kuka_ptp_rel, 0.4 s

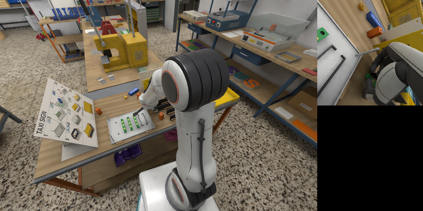R joints -8 13 130 -103 23 78, 591 -12 16, 4 -40 -91, 99 12 -1, 9, tips 25 45 154, 25 88 157, 9 62 105, -14 57 94, -30 56 84. Torso joints 507. Base. Head -17 48. Camera 16 134 712, 63 -19 -75, -29 -96 0

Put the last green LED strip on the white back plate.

PTP_REL {A1 0.13, A2 1.04, A3 0.12, A4 -3.34, A5 0.15, A6 3.36}
GRIP(9.1)
